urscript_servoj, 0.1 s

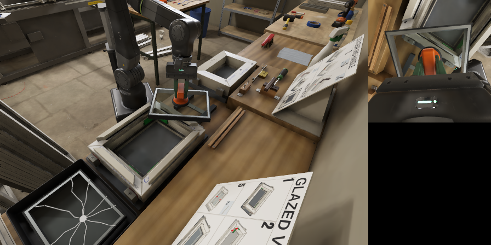R joints -37 9 94 -11 72 65, 428 149 1020, 19 -8 -98, -42 -91 0, 26. Torso joints 344. Base. Camera 956 -68 1458, -63 28 -72, 38 93 4
servoj([-0.6503, 0.1570, 1.6398, -0.1896, 1.2498, 1.1335])
rq_move(196)
set_torso([0.344])
set_base([0.000, 0.000, 0.0000])

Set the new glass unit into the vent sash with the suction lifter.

servoj([-0.5551, 0.1527, 1.6300, -0.1599, 1.2234, 0.8831])
rq_move(255)
